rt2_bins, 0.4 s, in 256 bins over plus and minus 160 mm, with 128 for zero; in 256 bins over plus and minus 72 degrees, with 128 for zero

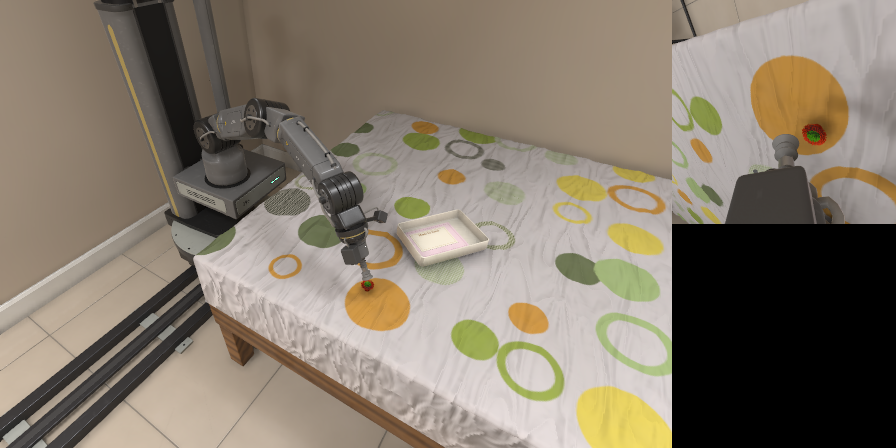R 751 -270 70, 45 -16 -88, -89 -5 -44, 40. Base. Camera 960 -761 674, -39 66 -65, 86 51 0

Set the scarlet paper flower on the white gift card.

0 127 133 121 128 128 128 0 128 128 128
